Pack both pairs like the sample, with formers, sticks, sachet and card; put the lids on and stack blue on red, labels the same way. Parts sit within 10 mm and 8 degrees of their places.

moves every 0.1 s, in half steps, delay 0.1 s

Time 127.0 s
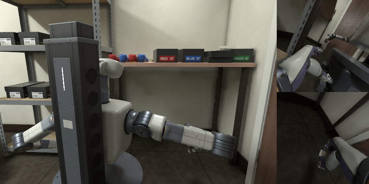C513 R594662493500600500585500553011t517529606i518565608m506545565r490542557l478541552e589592400 L403663497563524426423534445096t515512623i521394624m504394625r487393622l472396602e330622455

R502476501e500470500 L500478500e502476501
R500470500e500468500 L500470500e500470500
R501464498e500462500 L500462500e500462500
R501458498e500458497 L500458500e500458500
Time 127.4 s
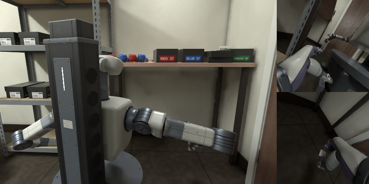C513 R594658493500600500585500553011t517529606i518565608m506545565r490542557l478541552e589587400 L403658497563524426423534445096t515512623i521394624m504394625r487393622l472396602e330618455

R500452500e500454497 L500452500e498454499
R500446500e500452497 L500446500e497452498
R500446500e500452497 L500446500e497452498
R500454500e501454498 L500454500e498456499
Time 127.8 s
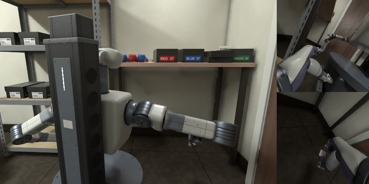C513 R594648493500600500585500553011t517529606i518565608m506545565r490542557l478541552e589578400 L403648497563524426423534445096t515512623i521394624m504394625r487393622l472396602e330608455

R500460500e500458500 L500460500e500460500
R500460500e500460500 L500462500e502460501
R500456500e498458499 L500456500e500456500
R499458502e500456500 L500456500e500456500
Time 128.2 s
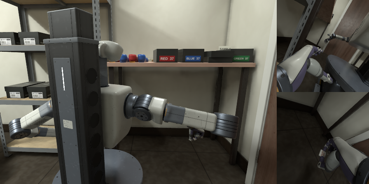C513 R594639493500600500585500553011t517529606i518565608m506545565r490542557l478541552e589569400 L402639497563524426423534445096t515512623i521394624m504394625r487393622l472396602e330600455

R500456500e500456500 L500456500e500456500
R500458500e500456500 L500458500e501458498
R500454500e500456500 L500456500e501456498
R500458500e500456500 L500458500e500456500
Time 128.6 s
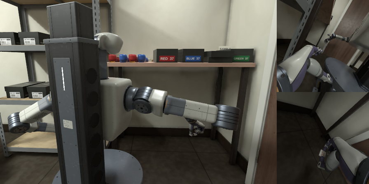C513 R594630493500600500585500553011t517529606i518565608m506545565r490542557l478541552e589560400 L402630497563524426423534445096t515512623i521394624m504394625r487393622l472396602e330591454

R500454500e500454500 L500454500e500454500
R500456500e500454500 L500456500e500454500
R500452500e500454500 L500452500e500452500
R500456500e500454500 L500456500e500454500
